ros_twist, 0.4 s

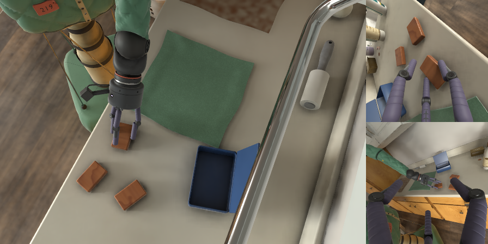R 516 -247 296, 35 92 -18, 93 -34 10, 102. L 628 38 33, 56 -44 -70, -81 -47 -36, 52. Camera 916 115 802, -32 11 -94, 36 93 -2

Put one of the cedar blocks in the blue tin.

right_twist: {linear: {x: -0.001, y: 0.000, z: 0.001}, angular: {x: 0.00, y: 0.00, z: 0.00}}
right_gripper: {position: 0.102}
left_twist: {linear: {x: 0.013, y: 0.023, z: 0.141}, angular: {x: 0.04, y: 0.16, z: 0.19}}
left_gripper: {position: 0.038}
